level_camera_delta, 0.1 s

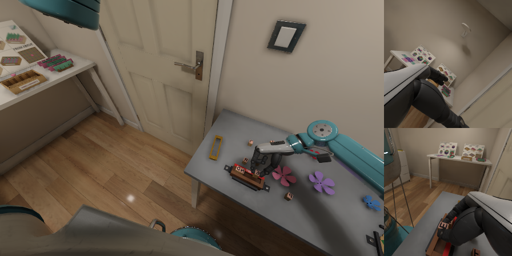R 232 482 200, -30 81 -50, -86 -1 51, 4, tips 15 32 124, 16 58 125, 7 45 63. L -253 19 390, -9 10 99, 100 0 9, 96, tips 15 12 123, 21 -106 124, 4 -106 125. Base. Camera 561, 0 77 64, 100 0 0

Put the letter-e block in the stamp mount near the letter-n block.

R500509500500499499496t501509497i501490497m500500500 L500500500 B500500500
